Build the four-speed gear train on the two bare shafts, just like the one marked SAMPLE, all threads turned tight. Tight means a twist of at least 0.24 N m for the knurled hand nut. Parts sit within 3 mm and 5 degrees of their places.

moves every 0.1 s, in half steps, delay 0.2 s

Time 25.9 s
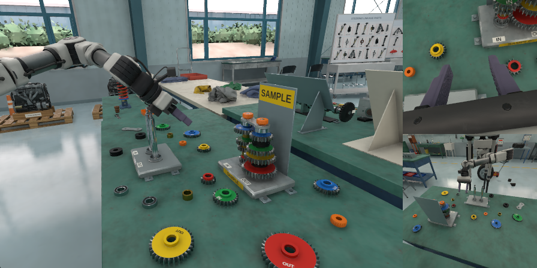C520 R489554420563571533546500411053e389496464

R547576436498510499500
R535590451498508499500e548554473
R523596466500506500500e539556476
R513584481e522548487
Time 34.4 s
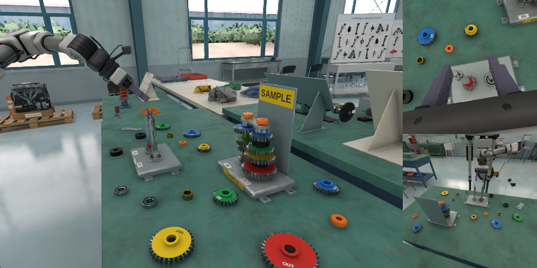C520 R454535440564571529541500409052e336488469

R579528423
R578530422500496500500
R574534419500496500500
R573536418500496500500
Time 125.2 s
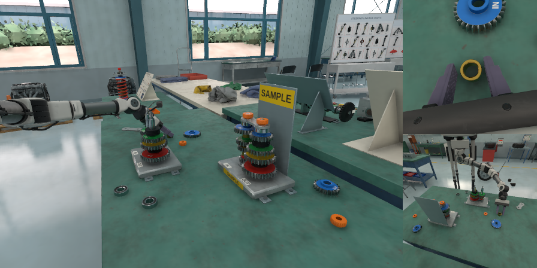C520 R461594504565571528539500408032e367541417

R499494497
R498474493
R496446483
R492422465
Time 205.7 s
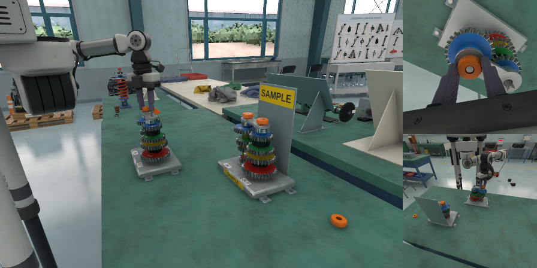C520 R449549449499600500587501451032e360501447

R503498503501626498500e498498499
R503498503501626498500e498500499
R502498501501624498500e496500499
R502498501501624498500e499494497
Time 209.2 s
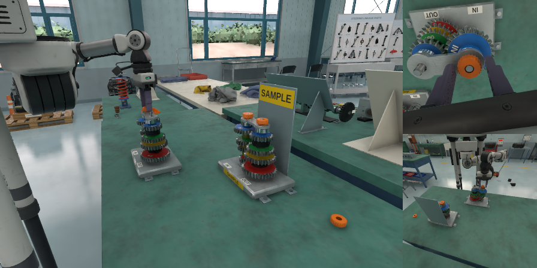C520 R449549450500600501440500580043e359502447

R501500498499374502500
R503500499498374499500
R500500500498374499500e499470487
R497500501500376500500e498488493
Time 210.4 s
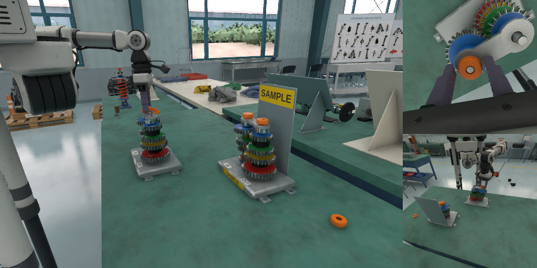C520 R449549450500600500517500401043e359487442

R500500500500374500500e496506500
R500500500500374500500e500490496
R501500498500374500500e500500500
R500500500499374502500e497502501
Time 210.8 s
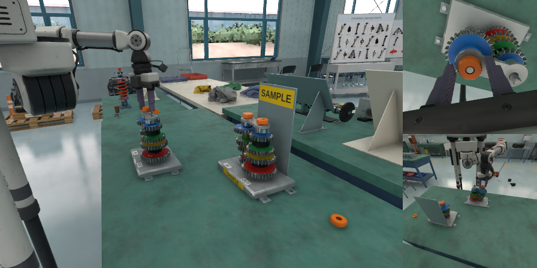C520 R449549450500600500587500451043e359487442

R500500500499374502500e501506503
R500500500499374502500e500498500
R500500500500376500500e501496498
R500500500500376500500e501480492
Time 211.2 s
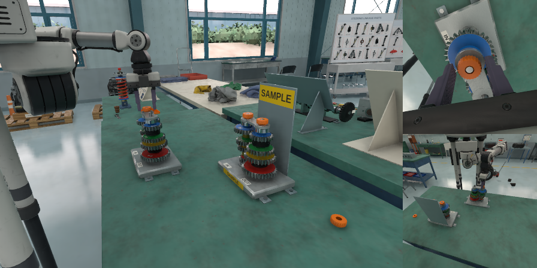C520 R449549450500600500593500537043e359487442

R500500500500400500500
R500500500500448500500
R500500500
hold
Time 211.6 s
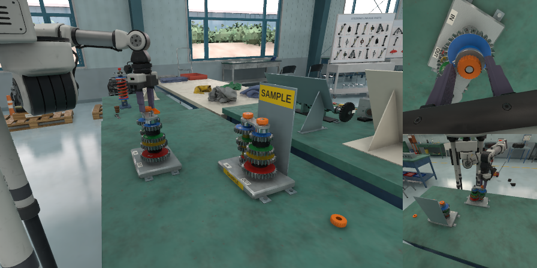C520 R449549450500600501536499593043e359484441

R500500500500500500500
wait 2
R500500500500500500460
R500500500500500500460
R500500500500500500460
R500500500500500500460
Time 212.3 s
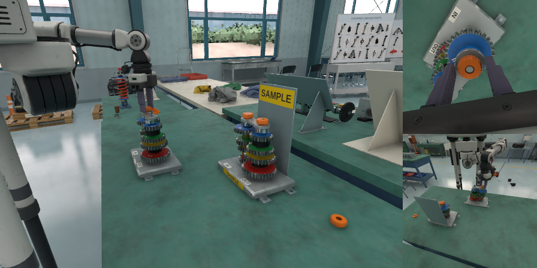C520 R449549450500600501530499595043e359483440

hold
hold
R500500500500526500500
R500500500500572500500
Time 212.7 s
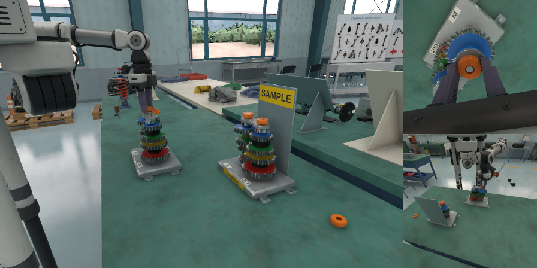C520 R449549450500600501530499595032e359483440

R500500500500608500500
R500500500500622500500e498556523
R499500502500622500500
R499498502501622498500
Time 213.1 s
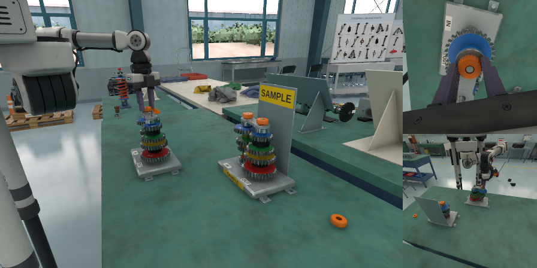C520 R449549449500600500574500567032e359488442

R499498502501622498500
R501498503501624498500
R501498503501622498500
R501498503501622498500e502524507
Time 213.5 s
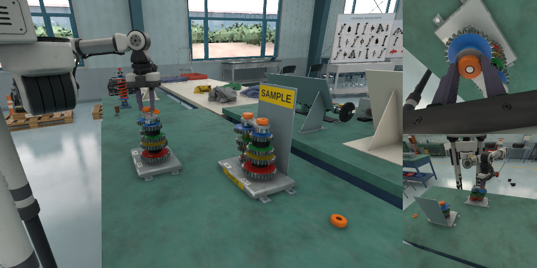C520 R449549449500600500600500497032e359498446

R501498503501622498500e499508502
R501498503501622496500e499500497
R501498503501622498500e499494497
R501498503501624498500
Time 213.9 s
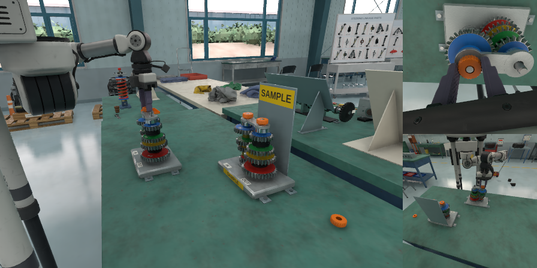C520 R449549449499600500554500416032e360504448

R501498503501624498500e498500499
R502498501501622498500e498498499
R502498501501622498500e497490497
R502498501501622498500e499494497
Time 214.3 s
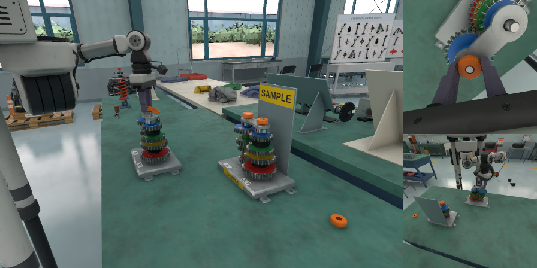C520 R449549449500600500470500405032e360505448

R500498500501622498500
R500498500501624498500e501496498
R500498500501624498500
R500498500503622499500e499492497
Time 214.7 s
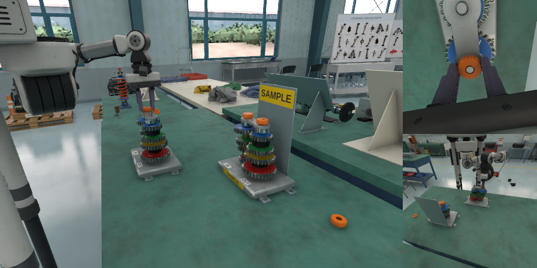C520 R449549449500600500408500461032e360505448

R500498500503622499500e499494497
R500498500501622498500e500502500
R500498500500624500500e500496500
R500498500500624500500e501504503
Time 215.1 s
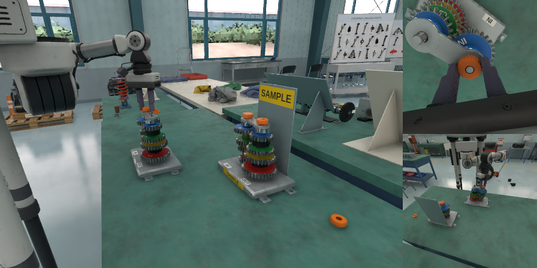C520 R449549449500600500406500535032e359504448

R500498500501596498500
R499500502500550500500
hold
R499500502500504500500
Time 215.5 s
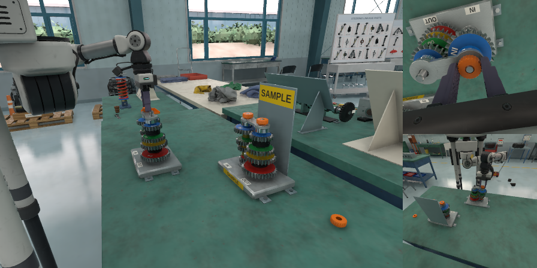C520 R450549449500600500463500593032e360506448

hold
R499500502500510500500
R497500501500524500500
R497500501500526500500
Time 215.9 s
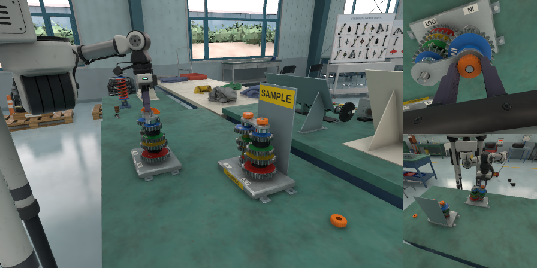C520 R450549449500600500466500594032e360507449

R499500502502516501500
R499500502
hold
hold
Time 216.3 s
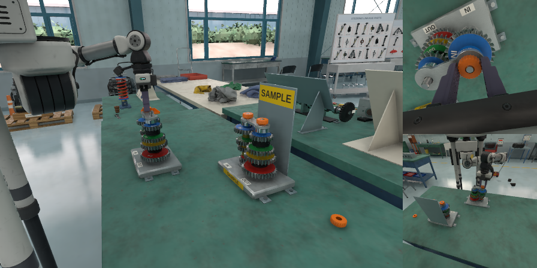C520 R450549449500600500479500598032e360508449

R499500502500500500520
hold
hold
hold
hold
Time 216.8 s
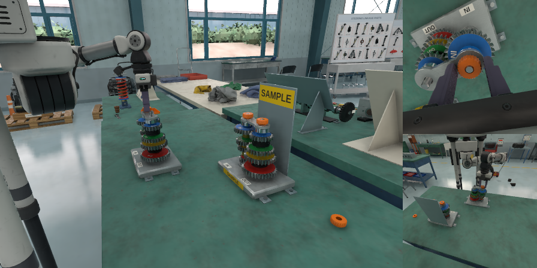C520 R449549450500600500479500598046e360508449

hold
R507490492
R521472482500496500500
R540460466500488500500
R561462446500478500500e562442527
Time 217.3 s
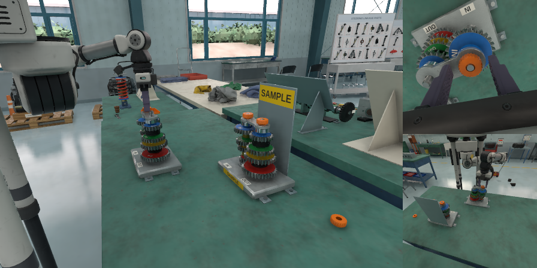C520 R450548449500600500479500598052e361508449

R573476429500468500500e581436530
R580492423499460502500e589440531
R580508423498456499500e598446523
R580518423498454499500
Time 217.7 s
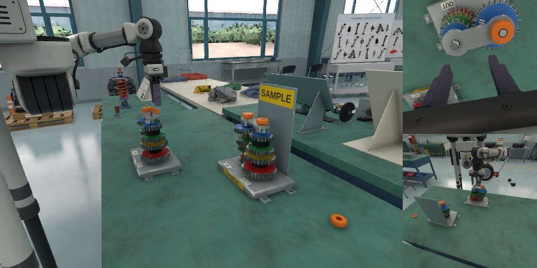C520 R463541437500600501462499593052e373497454

R576522421498452499500
R578524422498450499500e618490520
R578526422500448500500e626500517
R578528422500448500500e631510510
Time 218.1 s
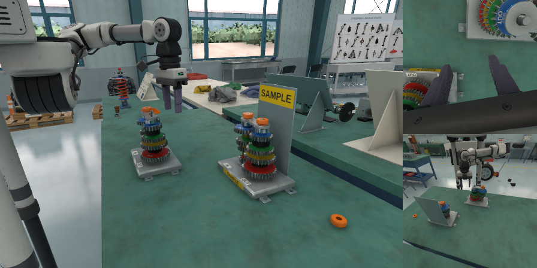C520 R479544421500600500434499575052e394486459

R578526422500446500500e628510500
R578526422498446499500e624504488
R578526422498446499500e623508479
R578526422500444500500e620520476
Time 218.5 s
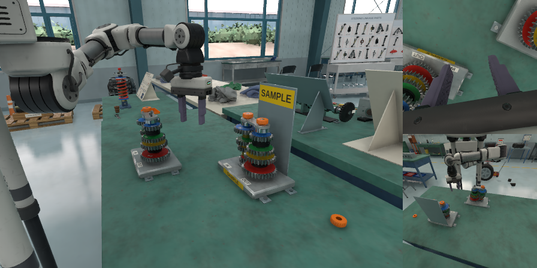C520 R495550405499600501411499546052e421487461

R577526424500444500500e615516466
R577528424500444500500e606502456
R579528425501442498500e600498448
R582530428501442498500e596502442
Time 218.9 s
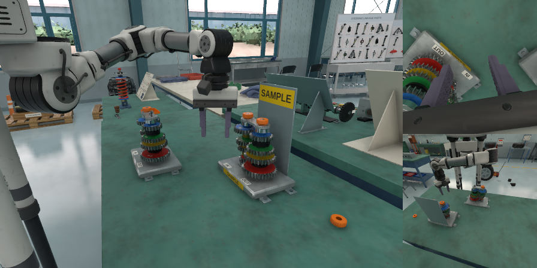C520 R511555389499600500400499508052e446489455

R584534433500442500500
R586536436498440499500
R587538438500438500500
R589540443501438498500
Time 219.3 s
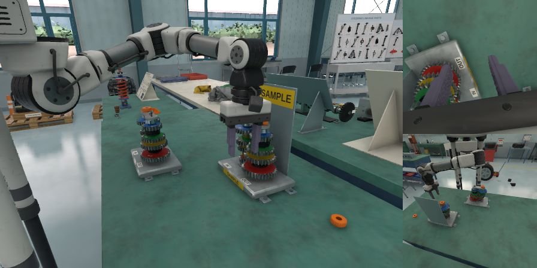C520 R528562375499600500405499468052e466490443

R592544449501440498500
R593546456500438500500
R596550461500438500500
R596552465501438498500
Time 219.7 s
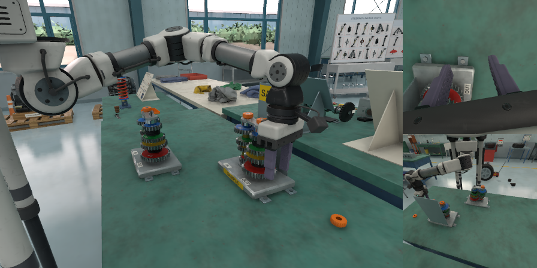C520 R546570363499600501428500431052e482494428

R595554469501440498500
R595556469500440500500
R582556475500448500500
R560550482501460498500
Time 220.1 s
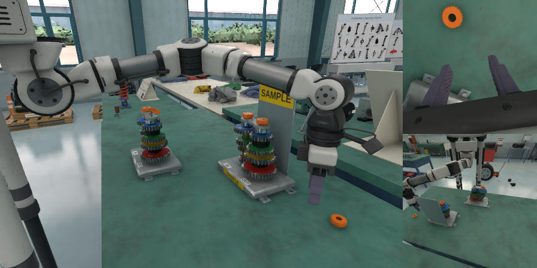C520 R565581355499600500463500407052e494503412

R537534492499476497500
R518516498499490497500
hold
hold
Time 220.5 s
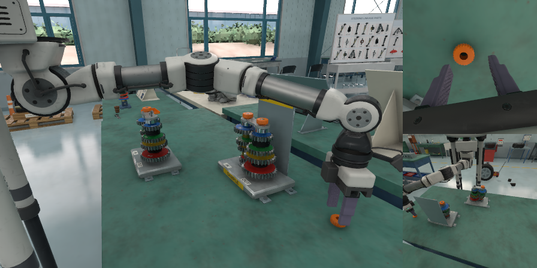C520 R576589352499600500487500401052e500512398

hold
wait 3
R502500501
hold
R500502500
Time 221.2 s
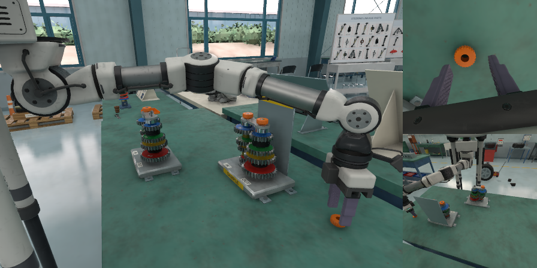C520 R576589352500600500487500401052e500513398

hold
R502502501
R507512505
R512522509
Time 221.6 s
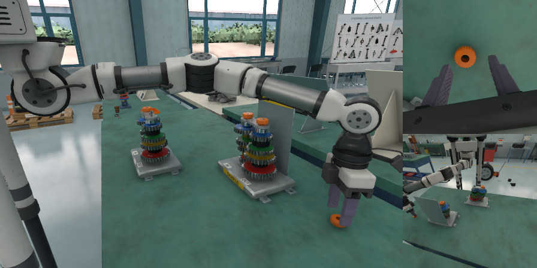C520 R577590352500600500487500401052e500513397

R510532508
R504532501
R500522500
hold
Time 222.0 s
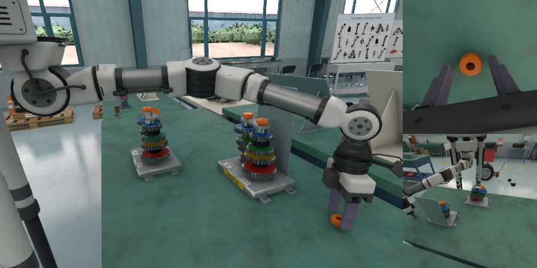C520 R578595353500600500487500401052e501516396

hold
hold
R500500500500500500460
R500500500500500500460
R500500500500500500460
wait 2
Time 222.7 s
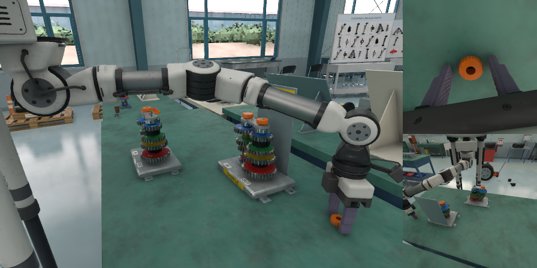C520 R578596353500600500487500401052e501517396

R501500498500500500460
hold
R500500500
R499494502
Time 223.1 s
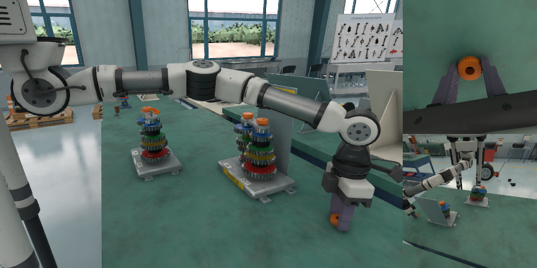C520 R578596353500600500487500401032e501517396

R492472504
R483446506500502500500
R457428518500506500500
R429428529500510500500
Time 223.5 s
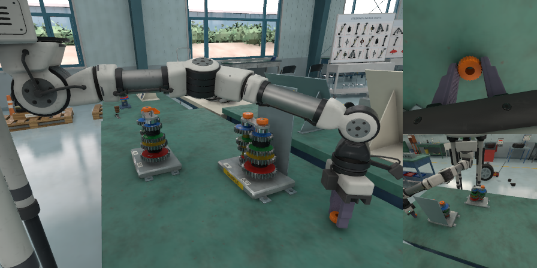C520 R577593353500600500487500401032e500516397

R410438537500512500500
R400448540499512502500
R397458543499512502500
R396464545499512502500
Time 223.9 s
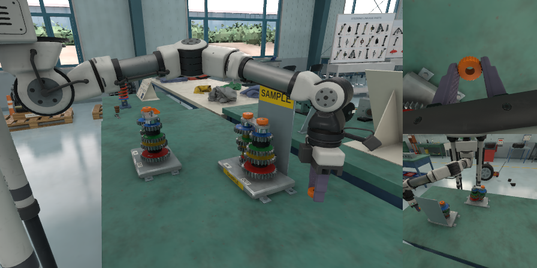C520 R563580359501600500480500402032e494503412

R397466547501508503500
R398466550501504503500
R400466552
R398466556e417490576
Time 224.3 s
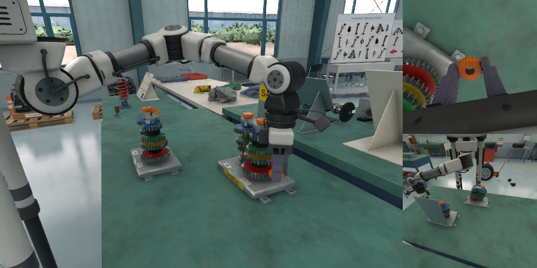C520 R542572369501600500474500404032e481493429

R401466559499498502500e410498576
R403468560499494502500e408508570
R405466561500492500500e401510566
R405466561500492500500e394504557
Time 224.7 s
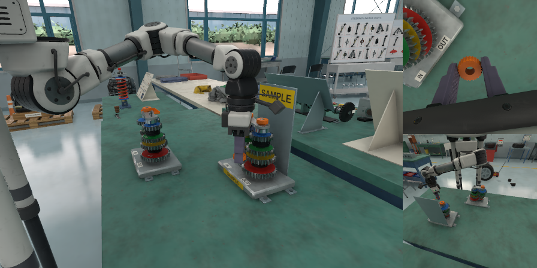C520 R522565380500600500474500403032e464489444

R406466563499492502500
R408466564501490503500
R408464564501490503500
R408464564499492502500
